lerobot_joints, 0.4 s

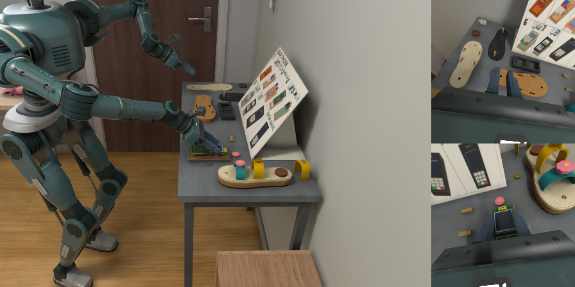R joints 82 18 -109 75 -149 38 78, 661 -28 49, 75 25 -62, 32 -95 -1, 40. L joints 93 80 -113 138 -161 76 96, 445 358 146, 75 32 -58, 39 -92 0, 15. Torso joints 417. Base. Camera 908 -1060 749, -20 81 -55, 96 26 5
{"right_j1.pos": 81.7, "right_j2.pos": 18.1, "right_j3.pos": -108.6, "right_j4.pos": 75.3, "right_j5.pos": -148.7, "right_j6.pos": 37.9, "right_j7.pos": 77.8, "right_grip.pos": 37, "left_j1.pos": 93.4, "left_j2.pos": 80.0, "left_j3.pos": -112.6, "left_j4.pos": 137.6, "left_j5.pos": -160.6, "left_j6.pos": 76.0, "left_j7.pos": 96.4, "left_grip.pos": 14, "t1.pos": 417.0, "forward.pos": 0.0, "left.pos": 0.0, "turn_left.pos": 0.0}

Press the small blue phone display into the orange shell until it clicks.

{"right_j1.pos": 80.8, "right_j2.pos": 17.7, "right_j3.pos": -108.7, "right_j4.pos": 74.3, "right_j5.pos": -149.2, "right_j6.pos": 37.5, "right_j7.pos": 77.6, "right_grip.pos": 32, "left_j1.pos": 93.4, "left_j2.pos": 79.9, "left_j3.pos": -112.5, "left_j4.pos": 137.4, "left_j5.pos": -160.5, "left_j6.pos": 76.0, "left_j7.pos": 96.4, "left_grip.pos": 14, "t1.pos": 416.9, "forward.pos": 0.0, "left.pos": 0.0, "turn_left.pos": 0.0}
